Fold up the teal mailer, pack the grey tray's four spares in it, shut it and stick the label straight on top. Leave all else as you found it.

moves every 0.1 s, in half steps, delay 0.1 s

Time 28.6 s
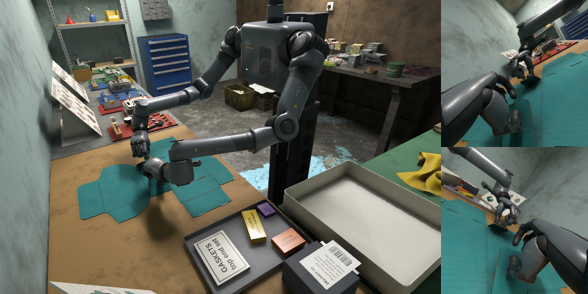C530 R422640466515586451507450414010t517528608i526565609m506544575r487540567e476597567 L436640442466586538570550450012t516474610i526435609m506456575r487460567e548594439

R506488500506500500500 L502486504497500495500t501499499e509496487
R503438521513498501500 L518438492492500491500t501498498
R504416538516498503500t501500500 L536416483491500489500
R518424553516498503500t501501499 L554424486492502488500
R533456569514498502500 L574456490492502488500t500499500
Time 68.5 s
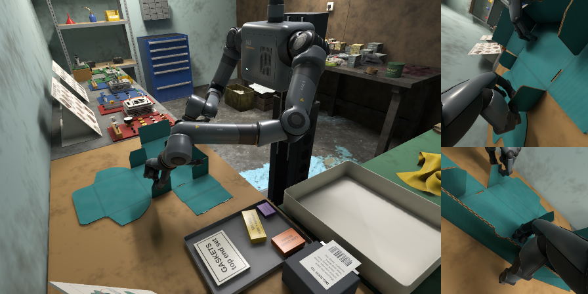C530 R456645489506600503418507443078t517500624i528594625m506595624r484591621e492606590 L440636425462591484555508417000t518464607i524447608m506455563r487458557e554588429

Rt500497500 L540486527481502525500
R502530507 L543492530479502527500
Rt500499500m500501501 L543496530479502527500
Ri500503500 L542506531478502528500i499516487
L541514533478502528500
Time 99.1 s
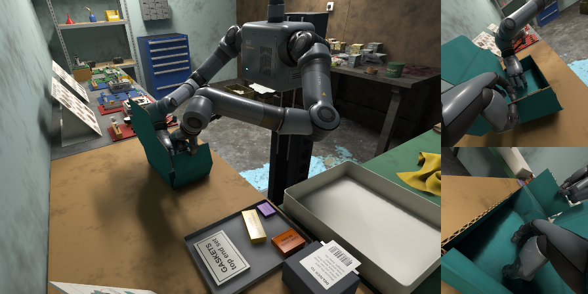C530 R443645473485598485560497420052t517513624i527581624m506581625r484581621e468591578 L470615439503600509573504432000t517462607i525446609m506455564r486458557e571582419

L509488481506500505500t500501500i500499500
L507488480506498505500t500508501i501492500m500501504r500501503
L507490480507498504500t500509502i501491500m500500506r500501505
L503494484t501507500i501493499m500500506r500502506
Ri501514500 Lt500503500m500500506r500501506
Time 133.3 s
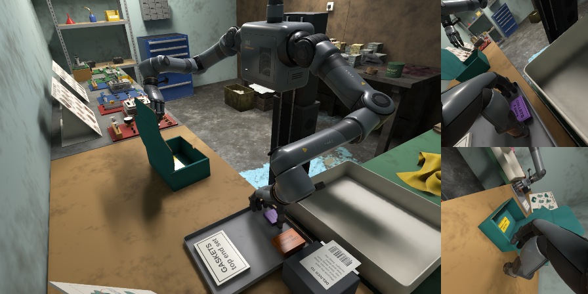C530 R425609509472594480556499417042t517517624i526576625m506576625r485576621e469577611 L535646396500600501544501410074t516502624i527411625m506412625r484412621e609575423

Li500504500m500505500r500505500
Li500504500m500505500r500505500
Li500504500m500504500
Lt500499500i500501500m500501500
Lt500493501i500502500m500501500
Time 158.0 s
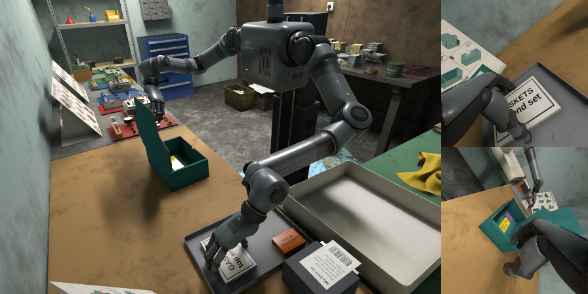C530 R425609509472594480556499417042t517517624i526576625m506576625r485576621e469577611 L500645362495600503587503549090t516508623i528401625m506401625r483402621e596583423

L494436532502498501500
L486446559
L478460577500498500500t501484503
L474474588
L471480594500498500500
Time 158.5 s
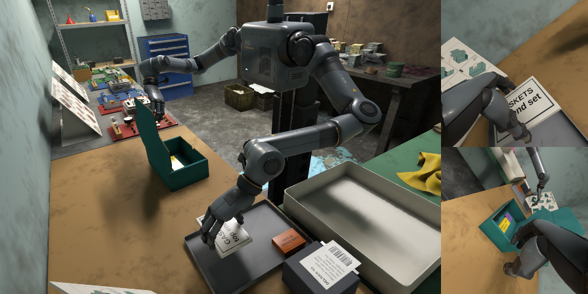C530 R425609509472594480556499417042t517517624i526576625m506576625r485576621e469577611 L498631373494600503586504550090t516507623i528401625m506401625r483402621e602581423

L473478595
L473478595501498498500
L471480594
L470480593500498500500
L468482592
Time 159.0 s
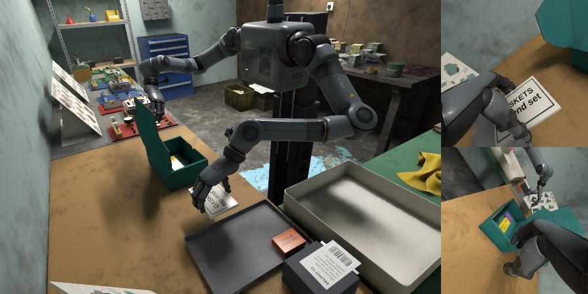C530 R425609509472594480555499417042t517517624i526576625m506576625r485576621e469577611 L490625399495600503585503552090t517507624i528401625m506401625r483402621e602587428

L465484589
L461486588
L458492585503498500500
L455494583
L452496580t499484502i499509502m500504500
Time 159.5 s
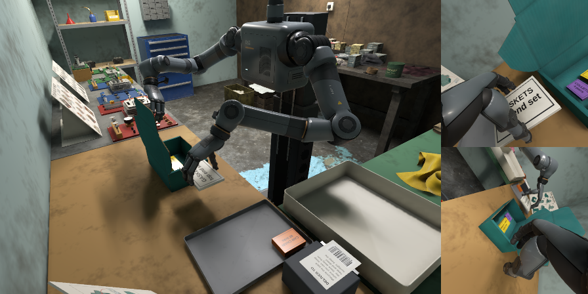C530 R425609509472594480556499417042t517517624i526576625m506576625r485576621e469577611 L480621423494600503585503553090t517507624i528401625m506401625r483402621e592594431

L450498579500500500500
L449500577e434516515
L449500577
L450500576500498500500
L449500577
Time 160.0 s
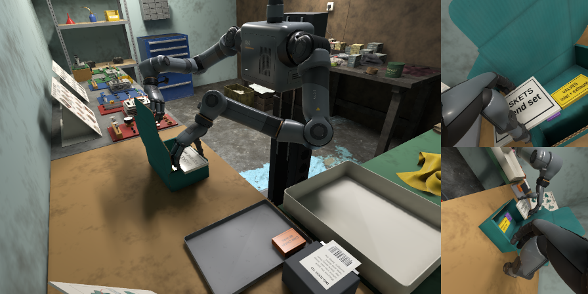C530 R425609509472594481555499417042t517517624i526576625m506576625r485576621e469577611 L468621443494600503584503554090t516507623i528402625m506401624r483402621e575600436

L449498577
L453498573
L472498545t501484503
L491500513
hold
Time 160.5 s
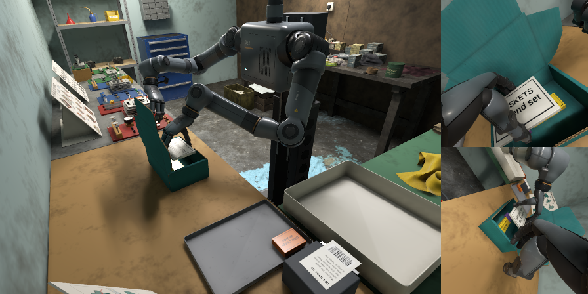C530 R425609509472594480555499417042t517517624i526576625m506576625r485576621e469577611 L454621464495600503584503555090t516507623i528402625m506401624r483402621e558602444

hold
hold
hold
L493536496500498500500
L487572494499498502500e509504502
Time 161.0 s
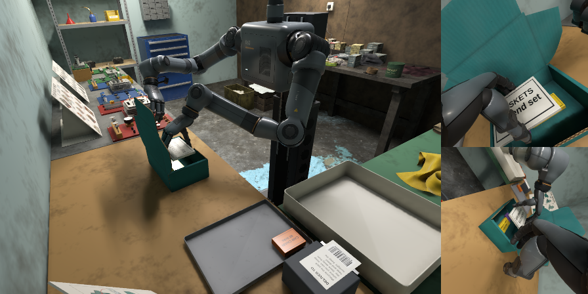C530 R425609509472594480556499417042t517517624i526576625m506576625r485576621e469577611 L454621463494600503584503555090t516508623i528402625m506401624r483402621e558602444

L491580495
L500572497
L502554501500500500500
L502532501t501489502i499507501m500503500r500503500
L500514500t500496501i500502500m500501500r500501500
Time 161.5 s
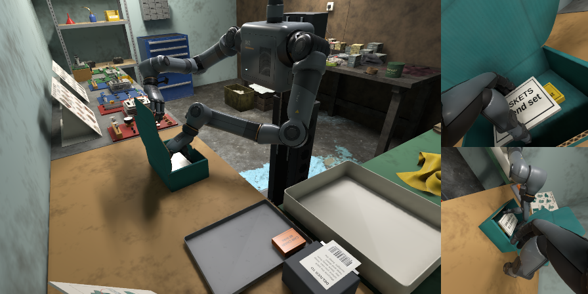C530 R425609509472594480556499417042t517517624i526576625m506576625r485576621e469577611 L453639463494600503583504555090t516508623i528402625m506401624r483402621e561604446

Lt500501500i500499500m500499500r500499500
Lt500501500m500498500r500498500
Lt500501500i500498500m500498500r500498500
Lt500501500i500498500m500497500r500497500
Lt500504499i501495499m500493500r500495500
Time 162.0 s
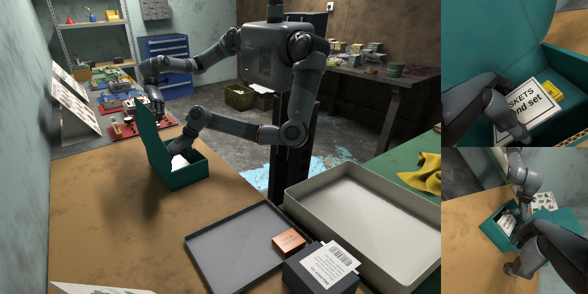C530 R425609509472594480556499417042t517517624i526576625m506576625r485576621e469577611 L453641463494600503583504555095t516511623i529399625m506399624r483400621e562604446

Lt500504498i501495498r499493500
Lt501503499
Lt501501500m500497499
Lm500497499
L500498500i500495498m500497499
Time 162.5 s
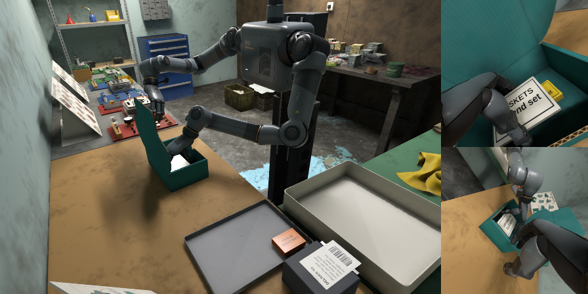C530 R425609509472594480555499417042t517517624i526576625m506576625r485576621e469577611 L453641463494600503583504555096t517515621i529398625m506393625r482392621e562604446

hold
L500498500
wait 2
L500454500
L504410495500502500500r500499499
L520406480500508500500e505482467
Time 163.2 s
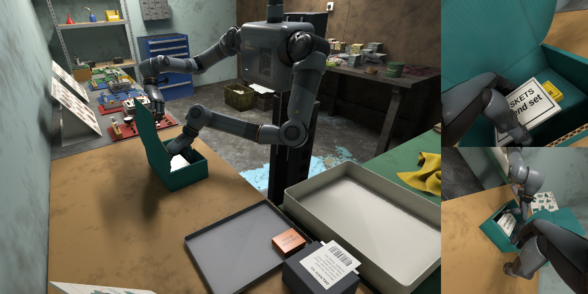C530 R425609509472594480556499417042t517517624i526576625m506576625r485576621e469577611 L453637463494600503583504555096t517514621i529397624m506391624r482392621e561604446

L540426463500518500500t500502499i501495498m500499500r500498499
L560458443500526500500i501494497m500499499
L574484430499532502500i501495498
L578496425499534502500t500502499i501495497m500499499r500498499
L577498427499534502500t500501499
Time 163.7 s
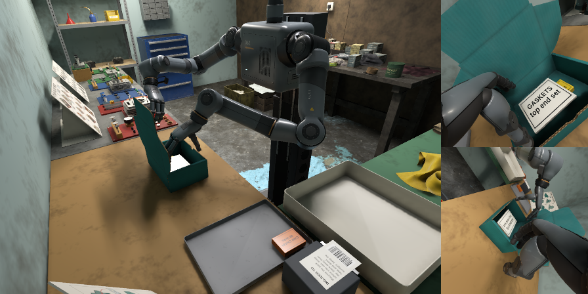C530 R425609509472594480556499417042t517517624i526576625m506576625r485576621e469577611 L465621451493600503592505539096t517516621i529395624m506390623r482391620e575598434

L577500427499534502500t500502499i501494497m500498499r500497498
L579500428500534500500t500501499i501495497r500499499
L577502429500536500500t500503498i501490495m500497498r500498499
L573504431499536502500t500501499i501495497m500499499r500499500
L568504434499536502500t500503498i501494496m500497498r500497498
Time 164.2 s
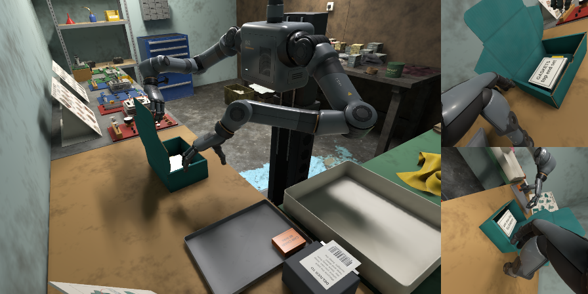C530 R425609509472594480556499417042t517517624i526576625m506576625r485576621e469577611 L486621431493600504600506506096t517518619i529392623m506388622r481388618e603581424

L565506437500538500500t500502499i500496497m500498499r500498499
L561508442500538500500t500503498i501492495m500497498r500497498
L558510445500536500500t500502499i501494496m500499499r500499499
L556512448500536500500t500503499i501491495m500498499r500497498
L555512449500538500500t500502500i500496497r500499499
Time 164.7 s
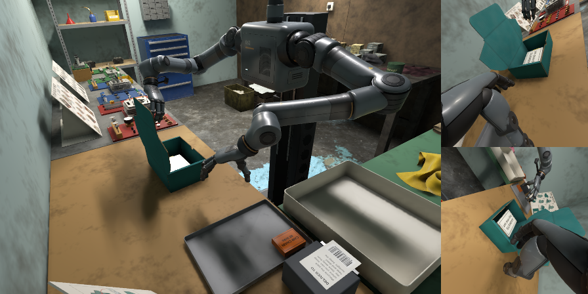C530 R425609509472594480556499417042t517517624i526576625m506576625r485576621e469577611 L504623414493600505596508472096t517521617i530388621m506384619r481385616e615561420

L555512449500538500500t500503499i501492495m500497498r500497498
L553514451500538500500t500501500i500497498m500499500r500499500
L553514451500538500500t500503499i501493495m500497498r500497498
L553514451500538500500t500501500i500498497m500499500r500500499
L553514451500538500500t500504499i501493495m500497498r500497498
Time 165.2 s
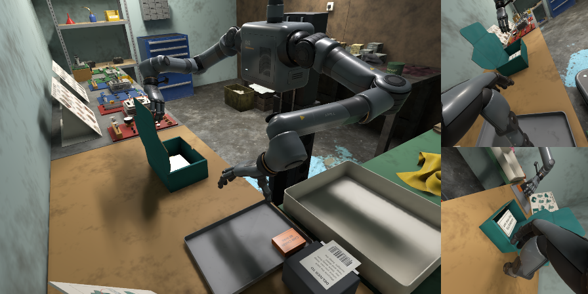C530 R425609509472594480555499417042t517517624i526576625m506576625r485576621e469577611 L518626400494600507580509440096t517524616i530385620m506382618r481382615e615563420

L555514452500538500500t501500500i500499498m500500499r500499500
L556516451500538500500t500505497i501496496m500497497r500496498
L551524454498536499500r500498498
L534542466498526499500
L521556481498514499500
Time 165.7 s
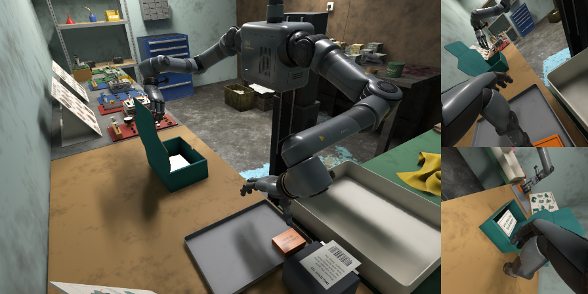C530 R425609509472594480556499417042t517517624i526576625m506576625r485576621e469577611 L533630386494599509554510416096t517528615i531380614m506378615r480378612e608566418

L508540494498506499500
L501514498
hold
hold
L500502503
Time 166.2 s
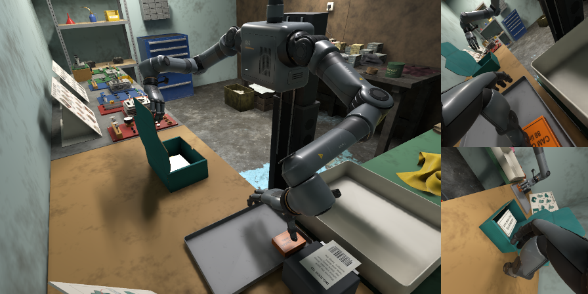C530 R425609509472594480555499417042t517517624i526576625m506576625r485576621e469577611 L536638383495600508548510413096t517529614i531379613m506378615r480378611e604570418

L498520506500502500500
L496538510500504500500
L496536507
L499524502
L502518501
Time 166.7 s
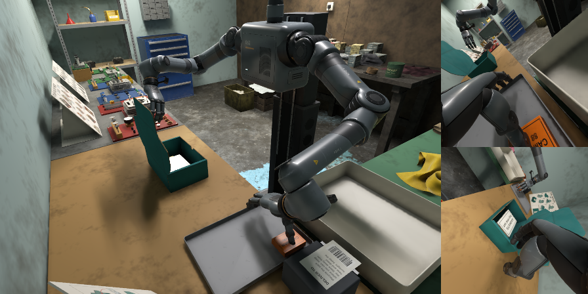C530 R425609509472594480555499417042t517517624i526576625m506576625r485576621e469577611 L535643385495600508547510412096t517530613i531379613m506378615r480378611e602573419

L502512501
L496510507t500497502
L490510521t500496503
L487510531t499495503
L485510532t499494504
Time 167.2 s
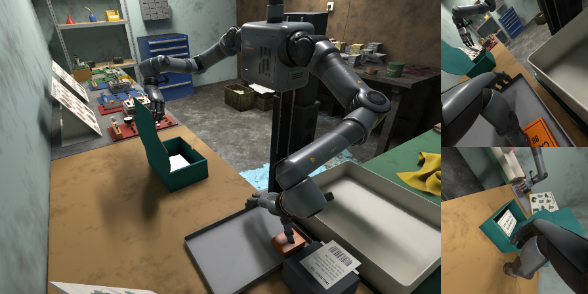C530 R425609509472594480556499417042t517517624i526576625m506576625r485576621e469577611 L534644386496600506547507412096t517533612i531379613m506378615r480378611e604573419

L490510521
L496508510t500493504
Lt500492505
Lt500491505
hold
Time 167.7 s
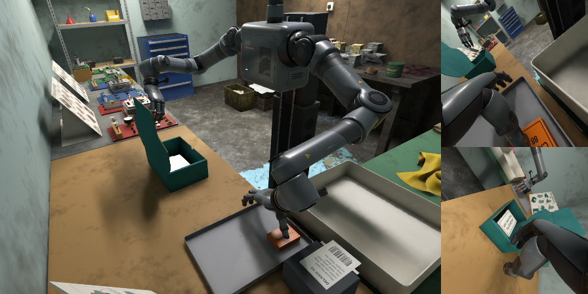C530 R425609509472594480556499417042t517517624i526576625m506576625r485576621e469577611 L532644390496600506547507412096t516533611i531379613m506378615r480378611e605573420

L499498504
L500490503t501492505i500502502m500502502r500502502
L504490495504500501500t501495503i500501500m500501500r500504503
L508494488t500497502i500502501m500501500r501505504
L507496485500500500500t500494504i500504502m500502501r500505503
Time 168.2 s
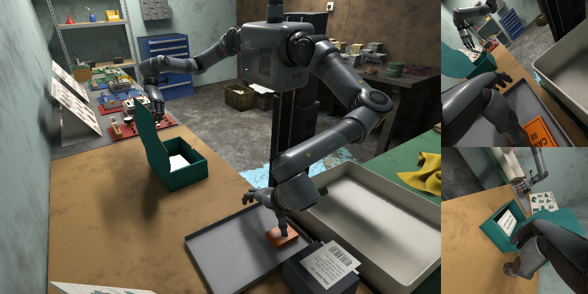C530 R425609509472594480555499417042t517517624i526576625m506576625r485576621e469577611 L532643390496600507547508412096t516527615i531379614m506378615r481379612e605573420

L507496485t500496502i500503502
L510498485498498499500t500495503i500503502m500502501
L510498485t500499500i500501500
L510498485498500499500t500497501i500502500m500501500
L509496484497500497500t500493502i499508505m500508506r500503502
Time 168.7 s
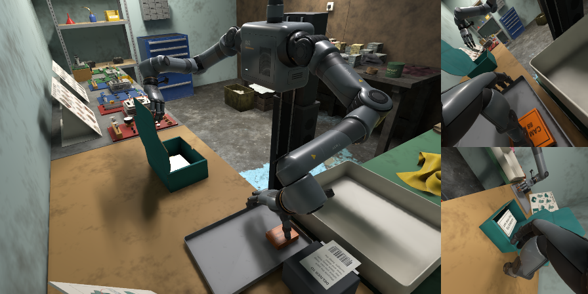C530 R425609509472594480555499417042t517517624i526576625m506576625r485576621e469577611 L534642386496600506548507412096t517521619i530384616m506381616r481384616e604572419

L507496485t500489503i499509506m500509506r501508505
L507498485498500499500t500494501i500506504m500506504
L510498485498500499500t500506497i500497499m500500501r500502501
L510498485497500497500t500503500i500500501m500503503r500504501
L507498485t500497503i499506504m500509503r501509501
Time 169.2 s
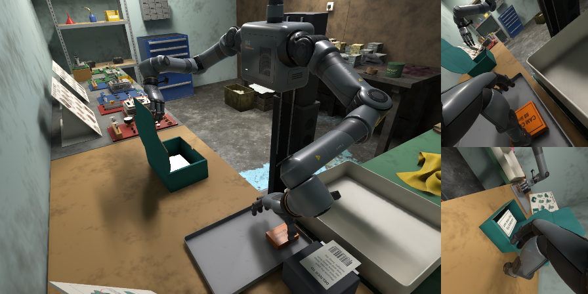C530 R425609509472594480555499417042t517517624i526576625m506576625r485576621e469577611 L537641382498600505548505412096t517511621i529392621m506389622r482391620e603571418

L507498485497500500500t500492504i499511504m500513502r501510501
L507496485497500500500t500489503i499512503m500512501r501510501
L510498485t500490501i499508501m500512500r501507500
L509504487498498499500t500488500i499510500m500505500r501506500
L506512490t500496500i500505500m500505500r500505500
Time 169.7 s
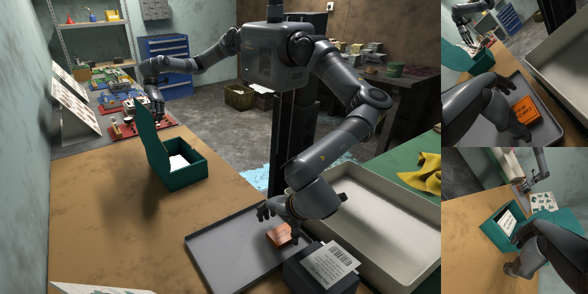C530 R425609509472594480556499417042t517517624i526576625m506576625r485576621e469577611 L539640378499600502548503412089t517507624i528401625m506401625r483402621e603570418

L502524494498500499500t500495500i500504500m500504500r500505500
L501532498t500497500m500502500
L499522502t500492500i500503500m500502500
Lt500499500i500501500
Lt500495500i500503500m500503500
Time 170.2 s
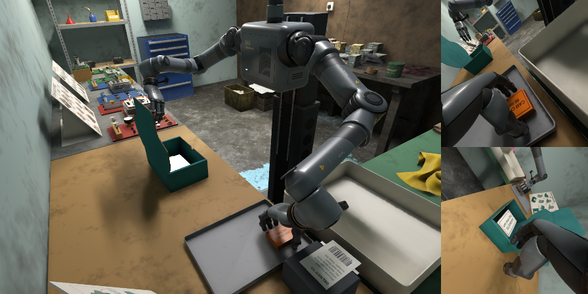C530 R425609509472594480556499417042t517517624i526576625m506576625r485576621e469577611 L540646376500600502548502412072t517497624i528408625m506409624r484410621e600573418

Lt500498500r500503500
L501500498t500495500i500505500m500505500r500505500
Lt500495500i500505500m500505500r500505500
Li500505500m500505500r500505500
Lt500498500i500501500m500501500
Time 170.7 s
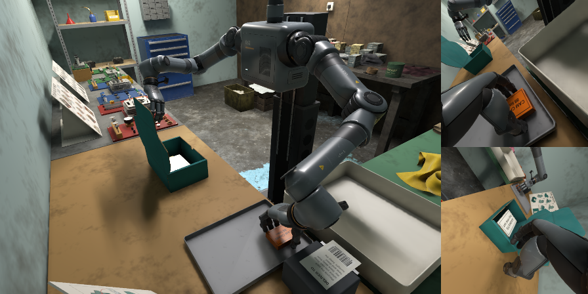C530 R425609509472594480556499417042t517517624i526576625m506576625r485576621e469577611 L540646376500600501548501412063t517493624i527413625m506413625r484413621e600573418

Lt500494500i500503500m500501500
Lt500491500i500504500m500502500r500505500
Lt501488500i500506500m500503500
Lt501489499i500506500m500504500r500505500
Lr500502500
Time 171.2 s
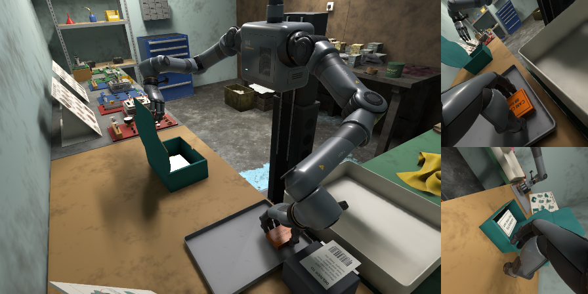C530 R425609509472594480556499417042t517517624i526576625m506576625r485576621e469577611 L540646376500600501548501412052t517487624i527418625m506417625r484419621e600572418

L500496500t500488498i499507499m500504499
L500472500m500504499
L501444498
L501430498e521462491
L502428501t501488499
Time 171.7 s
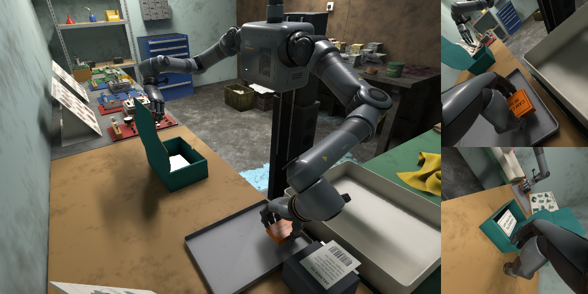C530 R425609509472594481556499417042t517517624i526576625m506576625r485576621e469577611 L540638375500600501548501412050t517486623i527419625m506419624r484419621e602570417

L495426503
L487432512
L464450535
L443470556500498500500
L431488570
